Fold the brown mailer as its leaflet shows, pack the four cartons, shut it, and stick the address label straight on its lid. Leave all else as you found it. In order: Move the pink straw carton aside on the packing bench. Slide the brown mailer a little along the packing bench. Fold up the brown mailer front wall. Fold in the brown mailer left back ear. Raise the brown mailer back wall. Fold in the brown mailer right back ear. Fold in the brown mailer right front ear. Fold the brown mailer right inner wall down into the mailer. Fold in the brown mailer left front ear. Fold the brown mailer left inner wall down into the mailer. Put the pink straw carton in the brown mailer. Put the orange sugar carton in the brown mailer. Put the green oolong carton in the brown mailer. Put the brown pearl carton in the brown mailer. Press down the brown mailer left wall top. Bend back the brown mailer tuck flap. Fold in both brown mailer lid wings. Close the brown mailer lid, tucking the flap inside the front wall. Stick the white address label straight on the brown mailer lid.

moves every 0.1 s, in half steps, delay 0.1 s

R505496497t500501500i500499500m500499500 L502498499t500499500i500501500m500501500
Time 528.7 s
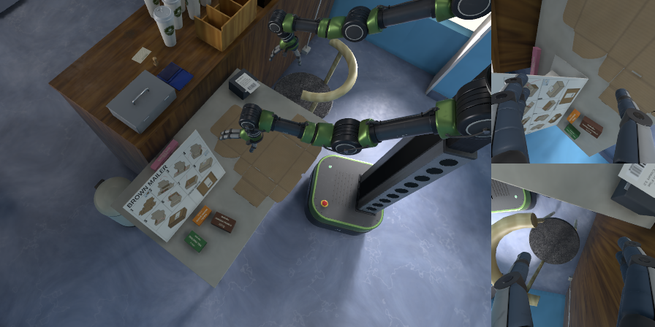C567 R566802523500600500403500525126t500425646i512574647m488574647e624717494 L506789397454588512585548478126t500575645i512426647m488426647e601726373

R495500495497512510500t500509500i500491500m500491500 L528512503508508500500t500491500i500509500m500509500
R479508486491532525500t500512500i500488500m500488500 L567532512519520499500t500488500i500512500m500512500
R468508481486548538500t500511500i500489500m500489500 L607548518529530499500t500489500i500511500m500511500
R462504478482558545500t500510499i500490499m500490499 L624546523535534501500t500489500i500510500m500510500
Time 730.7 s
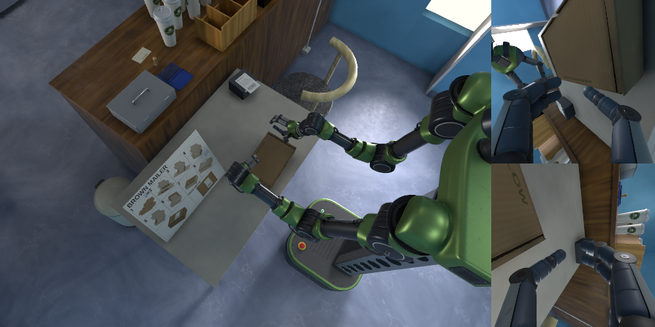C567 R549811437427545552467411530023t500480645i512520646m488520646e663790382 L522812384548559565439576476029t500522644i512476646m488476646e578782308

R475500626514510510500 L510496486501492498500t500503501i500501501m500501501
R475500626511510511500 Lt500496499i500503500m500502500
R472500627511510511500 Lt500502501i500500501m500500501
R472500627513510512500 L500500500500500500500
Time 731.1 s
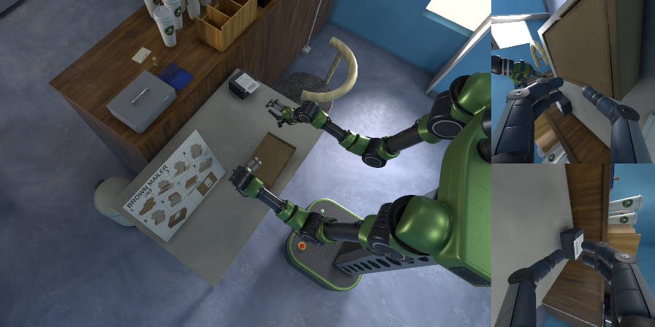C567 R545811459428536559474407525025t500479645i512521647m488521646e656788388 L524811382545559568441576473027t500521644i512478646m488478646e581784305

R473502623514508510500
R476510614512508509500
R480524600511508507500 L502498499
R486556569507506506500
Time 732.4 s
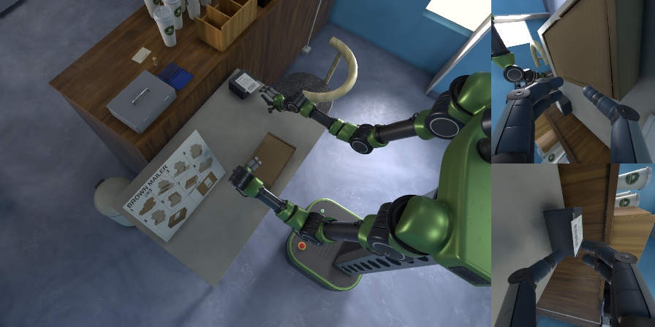C567 R539824487430524567483403517025t500478645i512521647m488521646e643783401 L524811382545559568441576473029t500524645i512477647m488477646e581784305

hold
R502496499
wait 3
R489500510502500501500
R478504521503500503500
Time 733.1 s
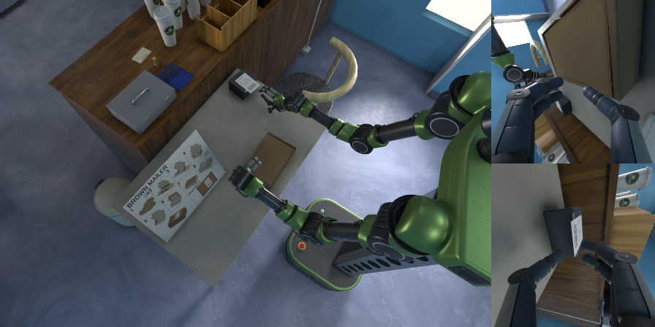C567 R539824487430525567483403517025t500478645i512521647m488521646e643783401 L523811382545559568441576473029t500524645i512477647m488477646e581784305

R468506529
R465508530503500503500
R465508530
R468508529501498502500
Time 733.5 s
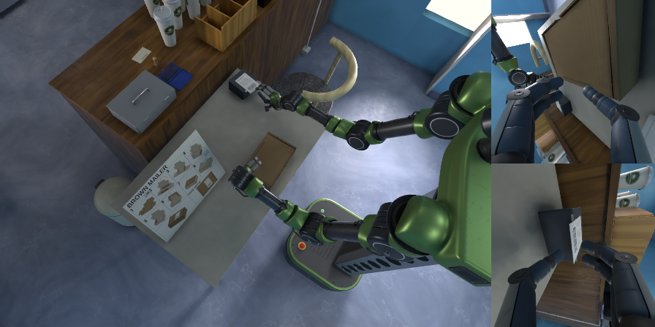C567 R534825492430522567484403516025t500478645i512521647m488521646e638780405 L523811382544559568441576473029t500524645i512477647m488477646e581784305

R478504519
hold
hold
R502498499t500503500i500496500m500497500
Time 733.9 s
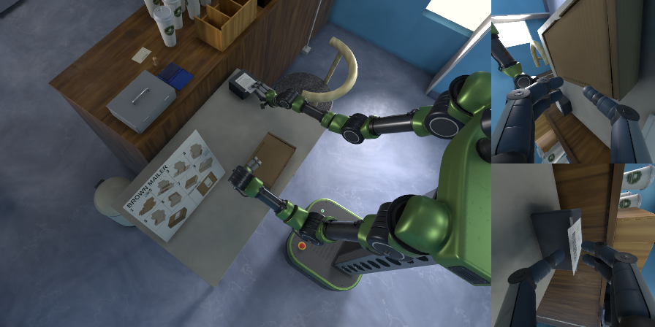C567 R529826496429521567485402515025t500478645i512521647m488521646e633776409 L523811382545559568441576473029t500524645i512477647m488477646e581784305

Rt500504500i500495500m500496500
Ri500495500m500496500
Rt500504500i500495500m500496500
Rt500504500i500495500m500496500
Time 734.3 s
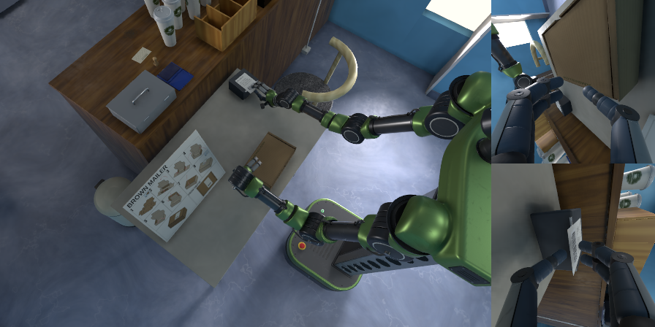C567 R529826496429521567485402515017t500482645i512516647m488517646e633775410 L524811382545559568441576473029t500524645i512477647m488477646e581784305

Rt500504500i500495500m500496500
Rt500504500i500495500m500496500
Rt500504500i500495500m500496500
Rt500504500i500495500m500496500
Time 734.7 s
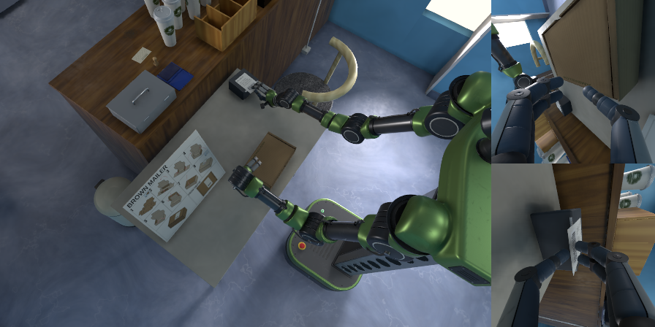C567 R529826496429521567485402515007t500487645i512511647m488513646e633775410 L523811382545559568441576473029t500524645i512477647m488477646e581784305

Rt500504500i500495500m500496500
Rt500504500i500495500m500496500
Rt500504500m500495500
Rt500500501i500499499m500495500
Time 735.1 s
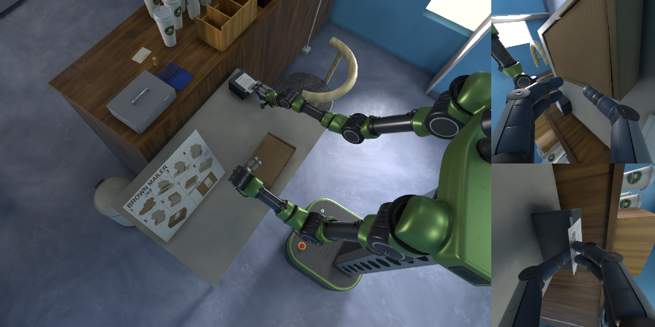C567 R529826496429521567485402515000t500491645i512507647m488508646e633776410 L523811382545559568441576473029t500524645i512477647m488477646e581784305

Rt500503499i500496498m500499499
Rt500509495i500491496m500495497
Rt500515492i500487494m500492495
Rt500515492i500487494m500490495
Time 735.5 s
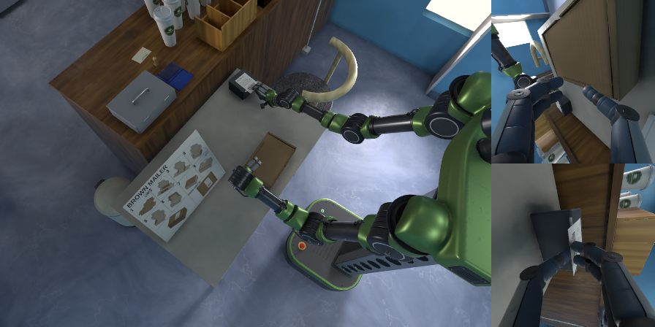C567 R529826496429521567485402515000t500492645i512506647m488506646e633775410 L523811382545559568441576473029t500524645i512477647m488477646e581784305

Ri500486494
hold
hold
R498482501486500484500
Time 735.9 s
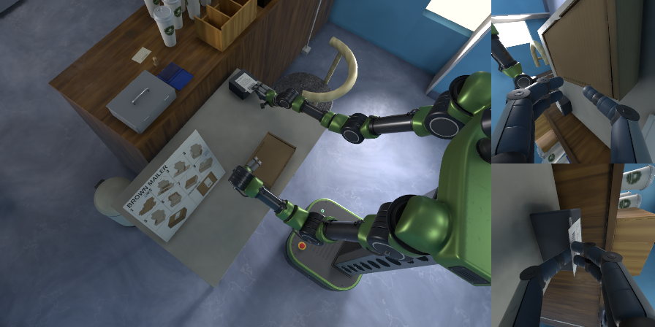C567 R529826496429521567485402515000t500493644i512505647m488506645e633775410 L523811382545559568441576473029t500524645i512477647m488477646e581784305

R494464507471500468500
R486440513462500457500
R480428520460500456500
R478420521466500464500
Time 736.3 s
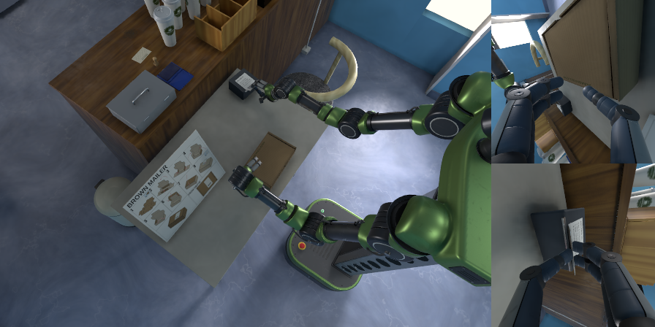C567 R528821497434543562468410530000t500493644i512505647m488506645e628771413 L524811382545559568441576473029t500524645i512477647m488477646e581784305

R478416521478500475500
R483418516494500492500
R489420510506500508500
R499430489516500519500
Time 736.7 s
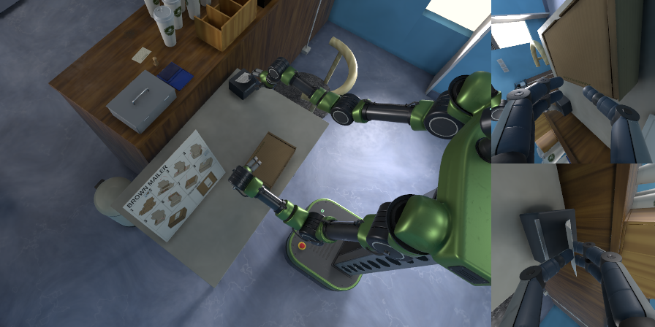C567 R524808500441558556458418539000t500493644i512505647m488506646e618759422 L523811382545559568441576473029t500524645i512477647m488477646e581784305

R509442467520500524500
R519464430518498519500
R525482399513496514500
R531496376506494508500
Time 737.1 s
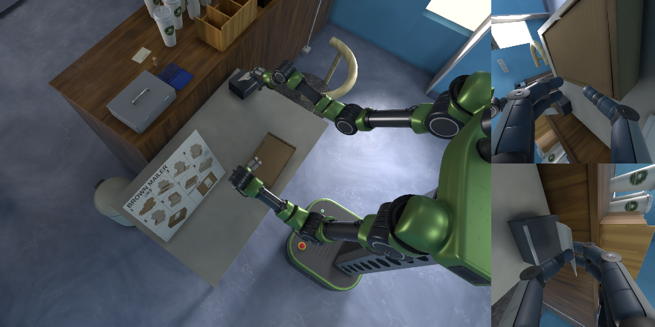C567 R525799494434545561467411531000t500493644i512505647m488506646e624767416 L524811382545559568441576473029t500524645i512477647m488477646e582784305

R533502368505492505500
R534506366503492503500
R533506368503492503500
R533506368501494502500
